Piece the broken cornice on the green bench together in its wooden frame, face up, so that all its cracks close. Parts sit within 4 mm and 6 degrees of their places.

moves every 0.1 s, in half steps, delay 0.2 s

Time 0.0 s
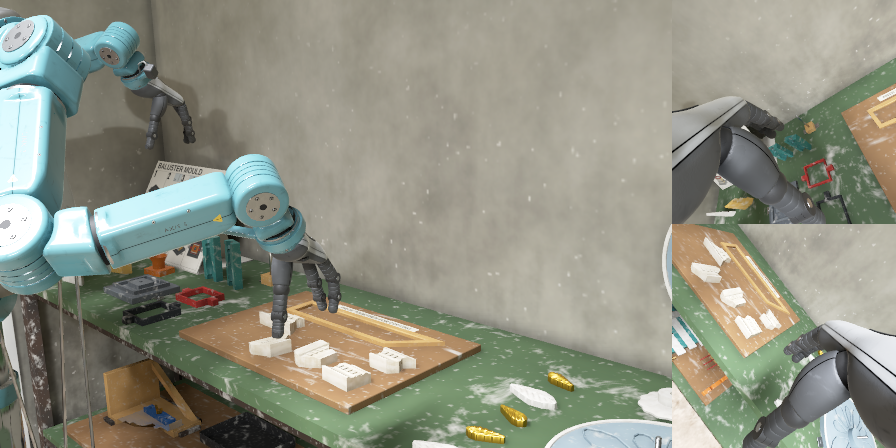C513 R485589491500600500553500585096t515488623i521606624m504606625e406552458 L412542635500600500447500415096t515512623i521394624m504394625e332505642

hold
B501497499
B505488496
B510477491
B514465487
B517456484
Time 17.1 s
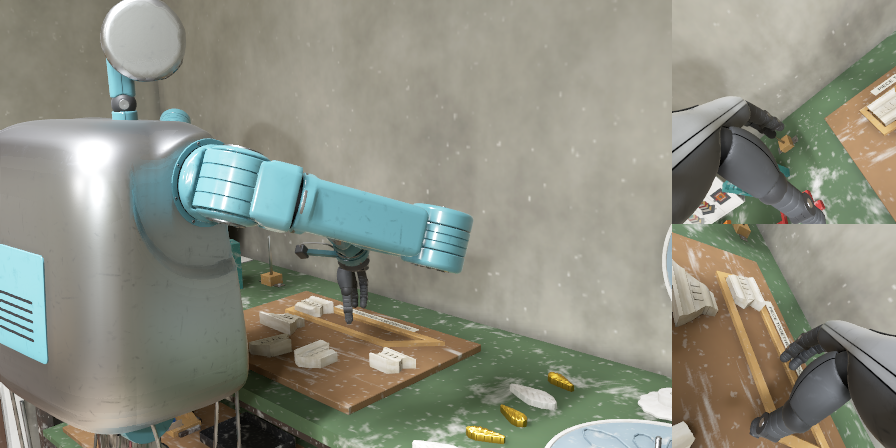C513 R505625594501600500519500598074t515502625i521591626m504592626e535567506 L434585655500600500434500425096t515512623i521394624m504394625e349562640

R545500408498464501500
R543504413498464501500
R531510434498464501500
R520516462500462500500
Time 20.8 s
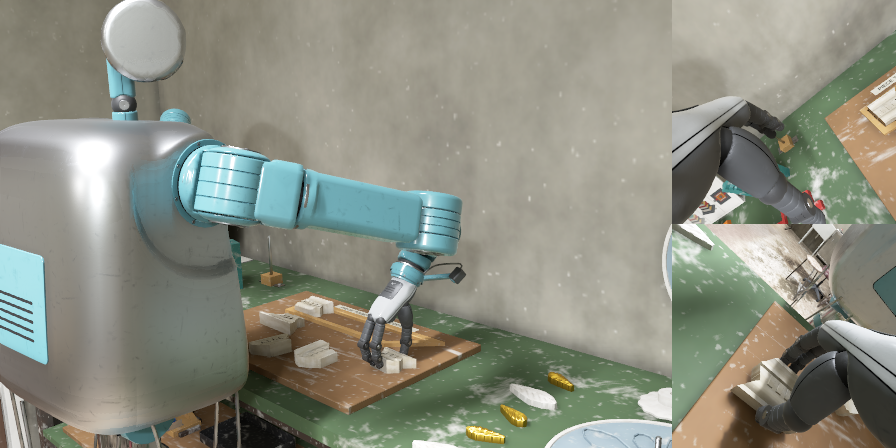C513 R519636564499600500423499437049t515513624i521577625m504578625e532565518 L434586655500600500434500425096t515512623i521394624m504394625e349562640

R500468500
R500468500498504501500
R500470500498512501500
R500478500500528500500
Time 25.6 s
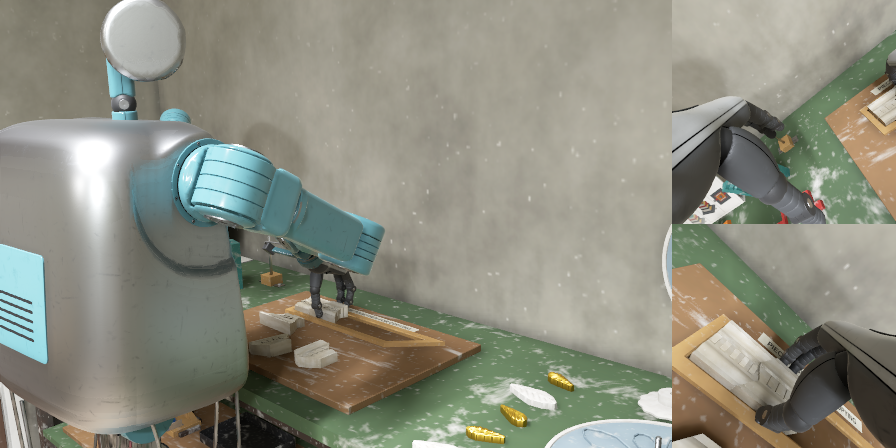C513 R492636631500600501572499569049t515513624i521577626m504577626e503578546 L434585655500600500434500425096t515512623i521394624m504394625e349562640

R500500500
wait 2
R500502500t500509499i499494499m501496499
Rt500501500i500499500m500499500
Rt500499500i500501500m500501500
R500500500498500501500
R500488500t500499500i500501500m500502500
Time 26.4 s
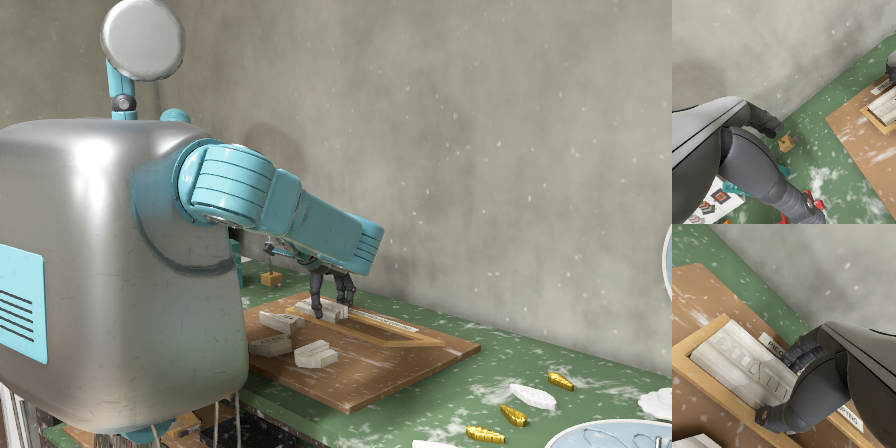C513 R492636631500600502572499569050t515512624i521577626m504577626e503578546 L434585655500600500434500425096t515512623i521394624m504394625e349562640

R500472500t500501500
R500458496497498499500t500495500i500508500m500507500
R499456489497492499500t500490500i500513500m500512500
R498464477498480501500t500492500m500511500e540482481
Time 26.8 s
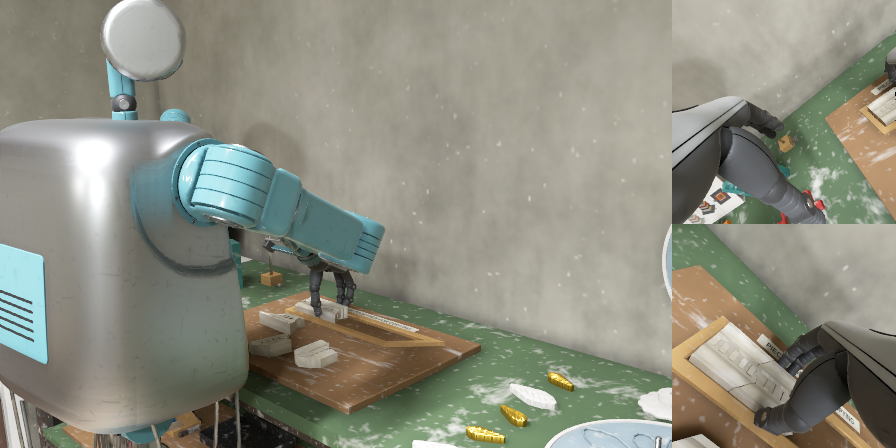C513 R492633631500600501572500569053t515511624i521578626m504579626e504577546 L434586655500600500434500425096t515512623i521394624m504394625e349562640

R497474466500470500500
R497482457500466500500
R496490453500464500500
R495498452498464501500
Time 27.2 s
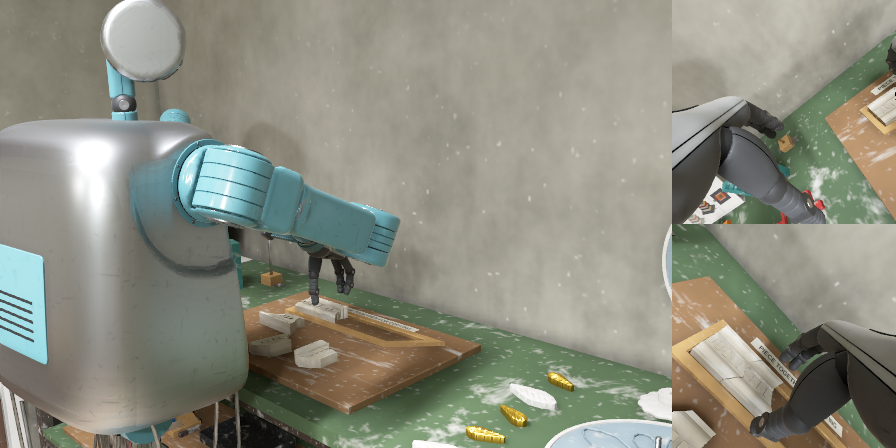C513 R492626627500600500562500578073t515502624i521591626m504591626e511574542 L434586655500600500434500425096t515512623i521394624m504394625e349562640

R493500452498464501500
R494502454498464501500
R496502453500464500500
R496502453500464500500
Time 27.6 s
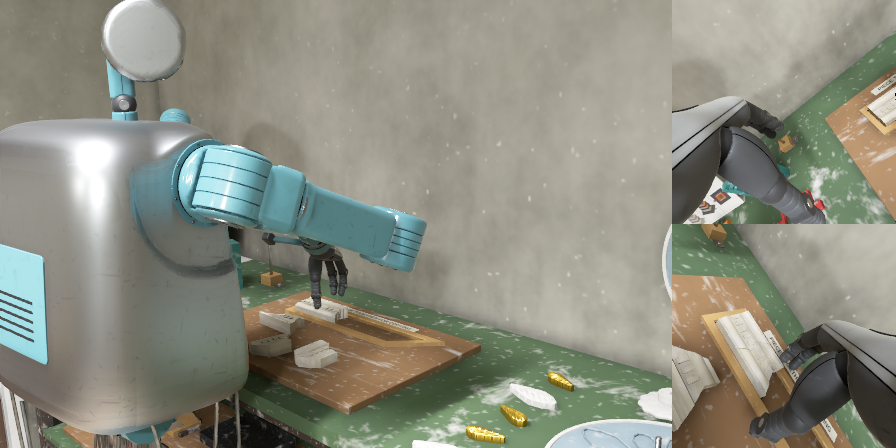C513 R491624617500600500540500592074t515502624i521591626m504591626e521574532 L434585655500600500434500425096t515512623i521394624m504394625e349562640

R496500453500464500500e531484454
R496500453498464501500
R496500453498464501500
R495502452498464501500
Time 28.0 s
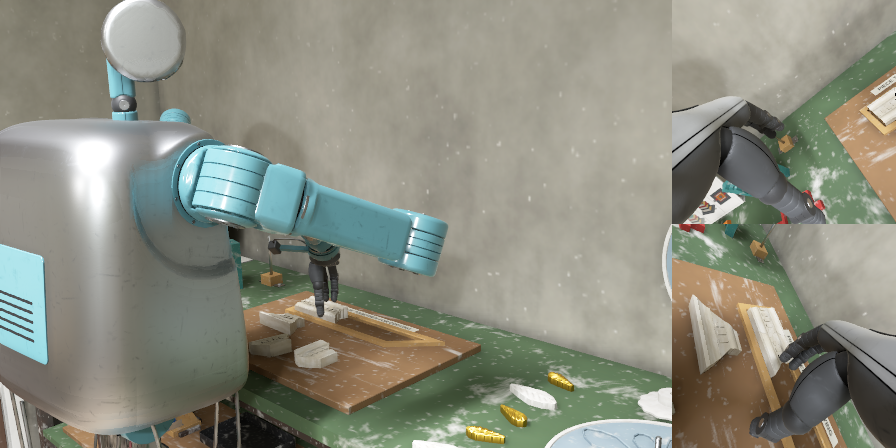C513 R490625607501600500514500599074t515502624i521591626m504591626e527572522 L434585655500600500434500425096t515512623i521394624m504394625e349562640

R496500453501464502500
R496500453501464502500
R496502453498464501500
R496502453498464501500
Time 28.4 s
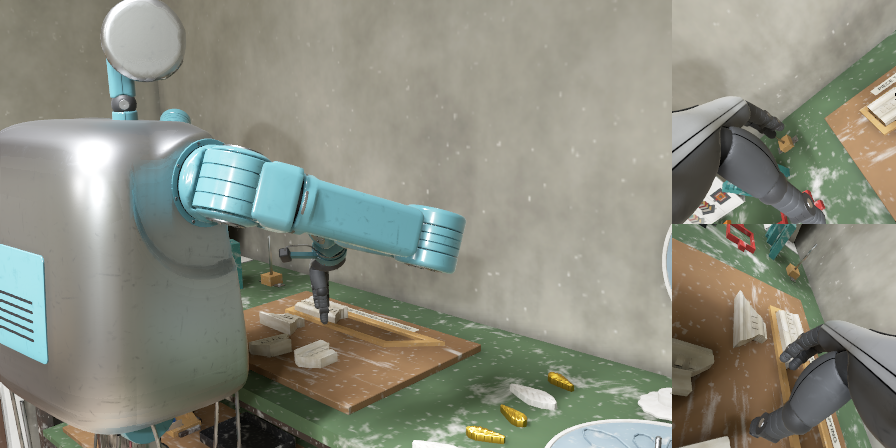C513 R488625597501600500487500599074t515502624i521591626m504591626e532569512 L434586655500600500434500425096t515512623i521394624m504394625e349562640

R494500454500464500500
R496500453500464500500
R495502452500464500500
R496502453500464500500e510476475
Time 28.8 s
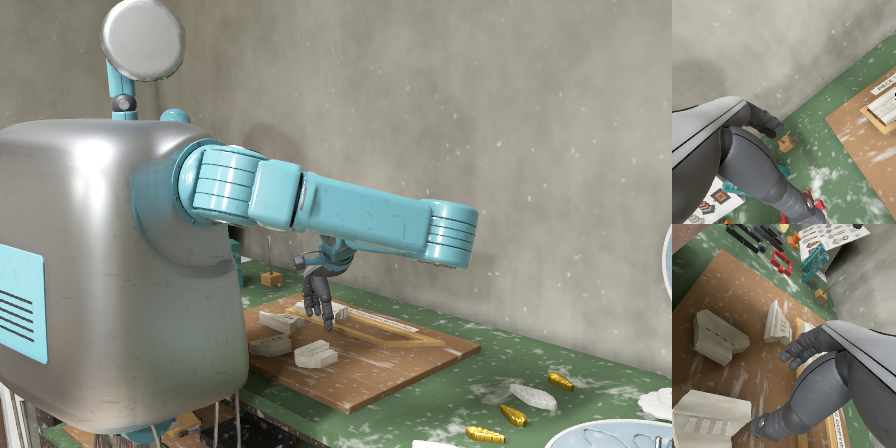C513 R487625587500600500462500592074t515502624i521591626m504591626e536565504 L434586655500600500434500425096t515512623i521394624m504394625e349562640

R494502454498464501500
R495510462497470499500
R498516472499478498500
R499512485500488500500
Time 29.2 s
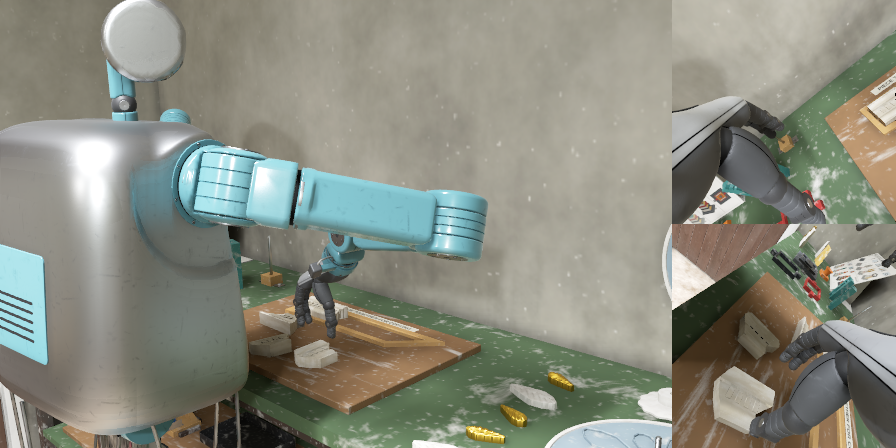C513 R486625577500600500439500579074t515502624i521591626m504591626e538561499 L434586655500600500434500425096t515512623i521394624m504394625e349562640

hold
hold
hold
R500512500500498500500t500502500i500501500
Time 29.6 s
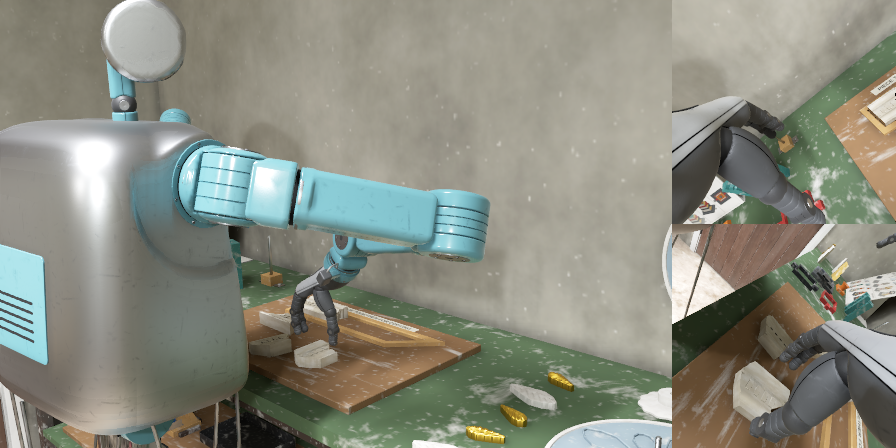C513 R486627573500600500431500572074t515502624i521591626m504591626e538561497 L434585655500600500434500425096t515512623i521394624m504394625e349562640

R500524500501498502500t500506500i500498500m500498500
R499534498t500503500i500499500
R500538500501500502500t500505500i500494500m500494500
R500532500t500509500i500489500m500489500
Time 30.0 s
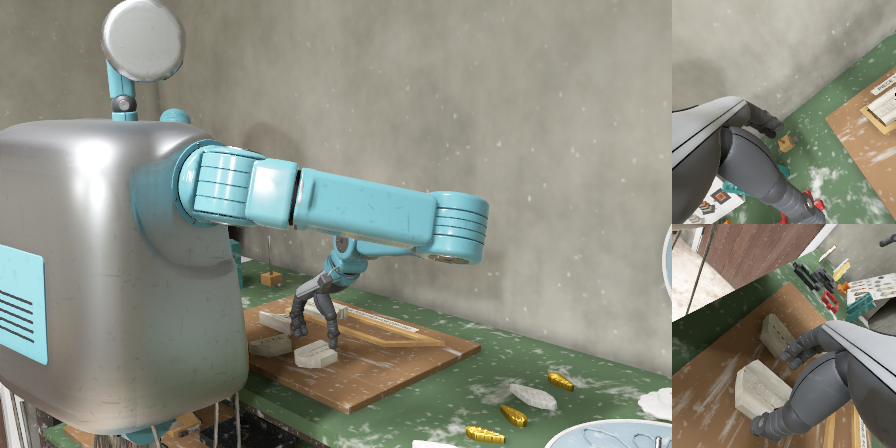C513 R486630573500600500430500572072t515504624i521591626m504591626e538562497 L434585655500600500434500425096t515512623i521394624m504394625e349562640

R500520500t500512500i500489500m500488500
Rt500510500i500489500m500490500
Rt500502500i500500499m500500499
Rt500508499i500498499m500500499
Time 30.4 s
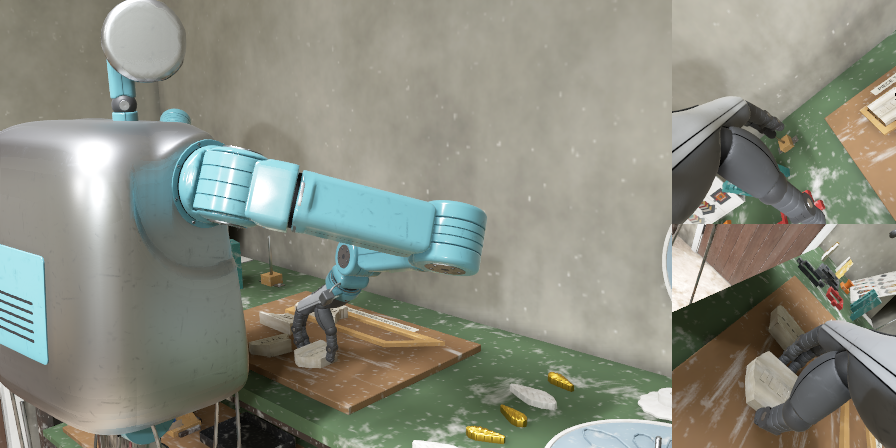C513 R486636573499600501430499572052t515513624i521581626m504580626e537566497 L434585655500600500434500425096t515512623i521394624m504394625e349562640

Rt500514498i499494499m500498499
R498498501t501514498i499492499m500496499
R498486501t501515498i500489499m500492499
R500470500i500488499
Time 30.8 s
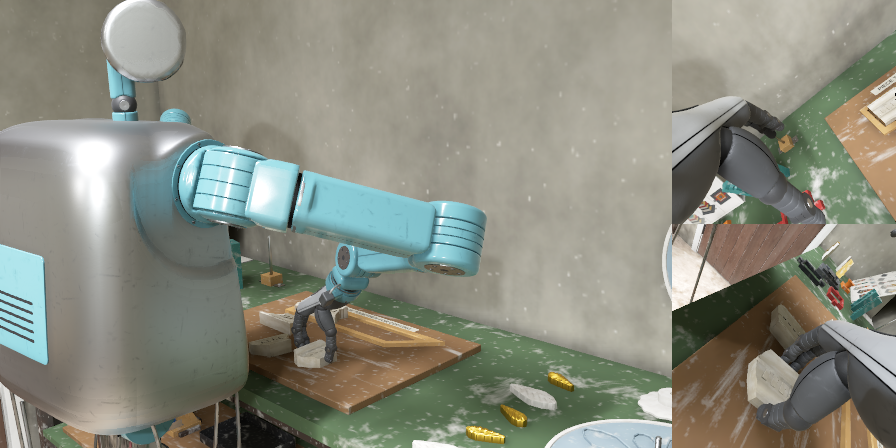C513 R486636573499600501430499572050t515516624i521580625m504581625e537566497 L434586655500600500434500425096t515512623i521394624m504394625e349562640

R500458500i500489499
R500452500t501516498
R500454500500502500500
R500462500500508500500
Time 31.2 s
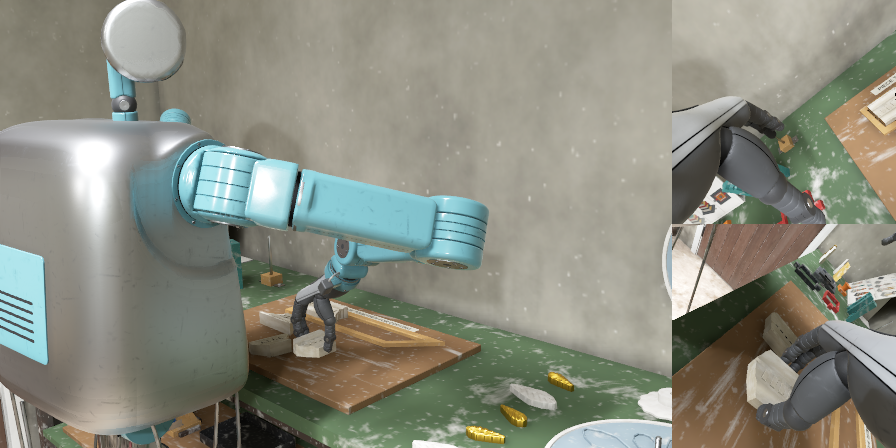C513 R485630573499600501430499572049t515515624i521579625m504579625e537564497 L434585655500600500434500425096t515512623i521394624m504394625e349562640

R500478500500524500500
R500494500497542499500
R499500498498562501500
R499500498500576500500
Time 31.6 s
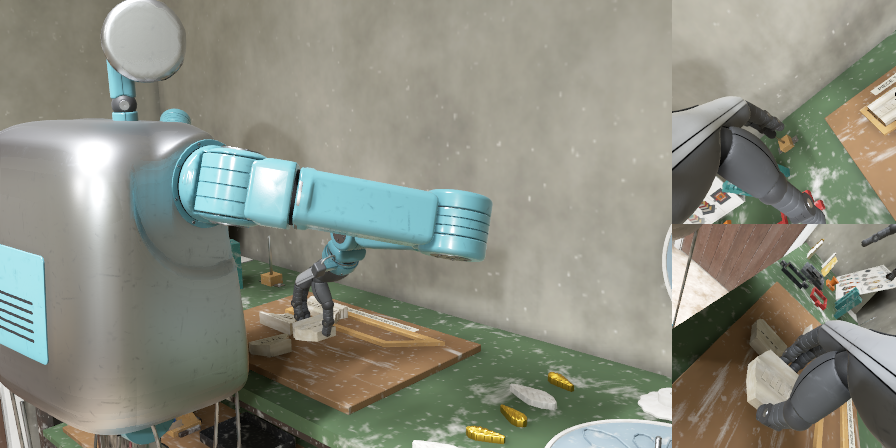C513 R486623573500600501439499579049t515515624i521579625m504579625e538560495 L434586655500600500434500425096t515512623i521394624m504394625e349562640

R500498500502582499500
R500498504503580501500e483546515
R504498518503566501500
R511498532500550500500
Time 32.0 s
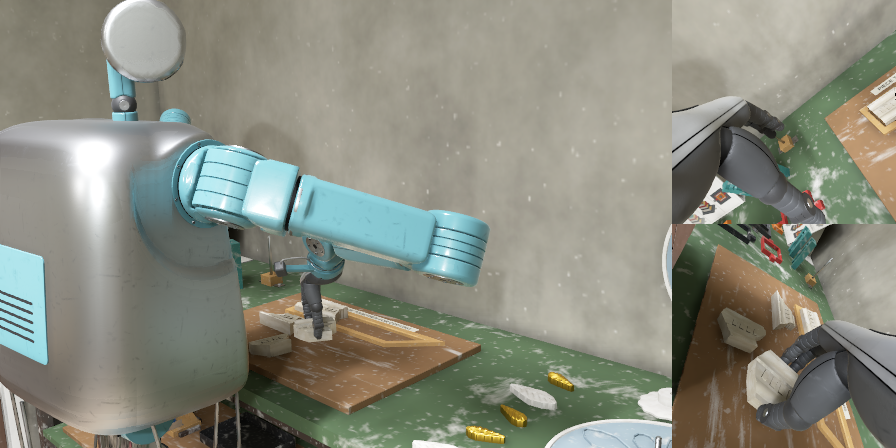C513 R486623573500600500489500599049t515515624i521579625m504579625e536568492 L434585655500600500434500425096t515512623i521394624m504394625e349562640

R520500557500540500500
R526502578500536500500
R529504590500536500500e478512579
R531506594500536500500e472508582
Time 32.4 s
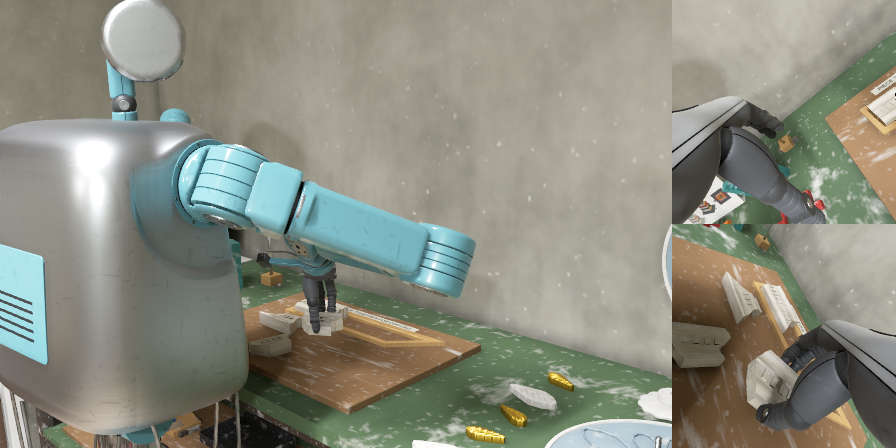C513 R489623582500600501525499597049t515515624i521579625m504579625e533574501 L434585655500600500434500425096t515512623i521394624m504394625e349562640

R534508595502538499500e467508580
R534510595502538499500e462508578
R533512593501536497500e456506576
R531514589499536498500e451504574
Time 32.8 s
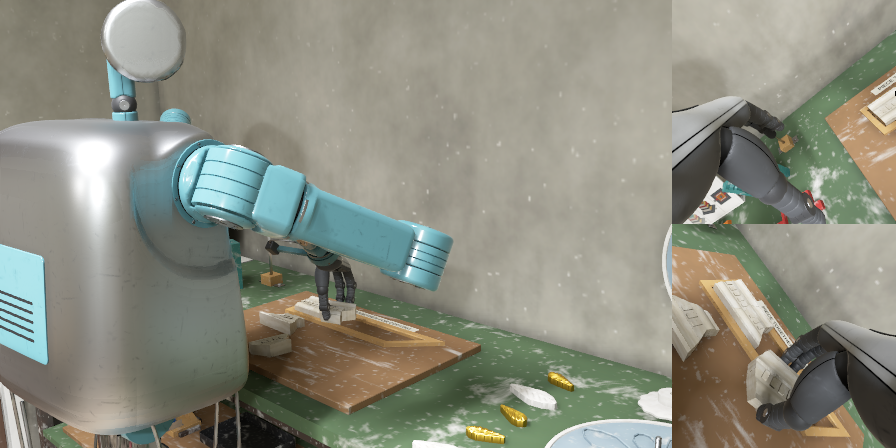C513 R496625601500600501551500586049t515515624i521579625m504579625e527577518 L434585655500600500434500425096t515512623i521394624m504394625e349562640

R524512570502530499500e458502560
R516510548502522499500
R509504524502512499500
hold
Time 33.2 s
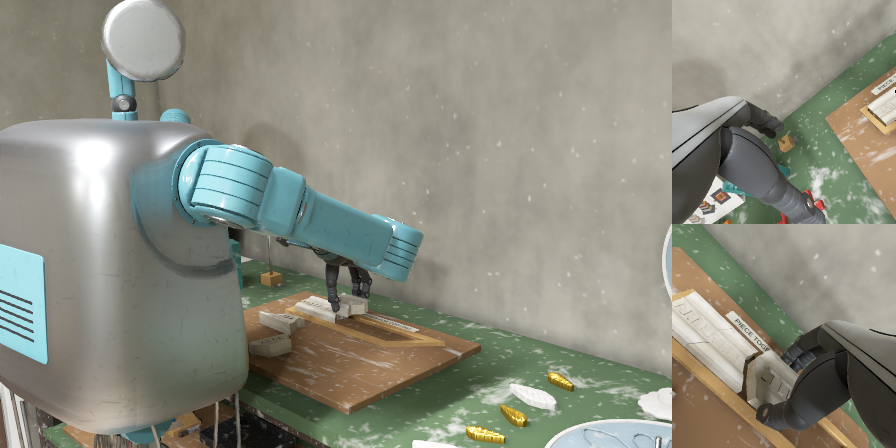C513 R501628618500600500570500572049t515515624i521579625m504579625e518578533 L434586655500600500434500425096t515512623i521394624m504394625e349562640

hold
hold
R500510500
R502520499
R500526500500502500500
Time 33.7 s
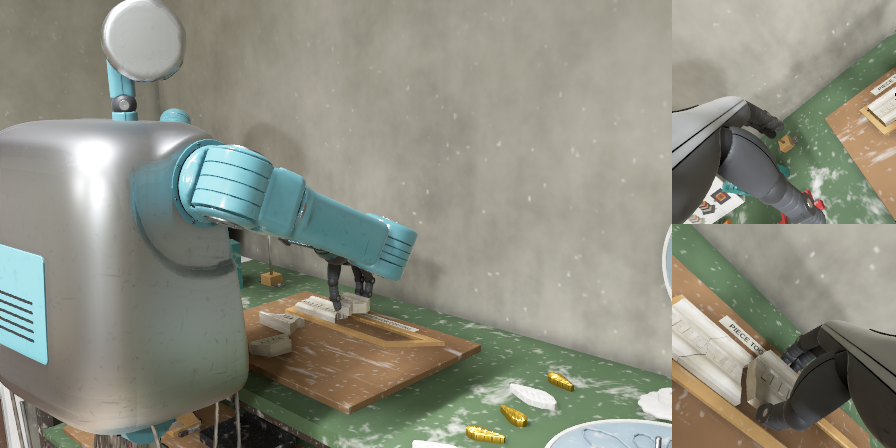C513 R502628620501600501572499569049t515515624i521579625m504579625e516578536 L434585655500600500434500425096t515512623i521394624m504394625e349562640

R500526500
R498522501502500499500
R498516501
R498512501
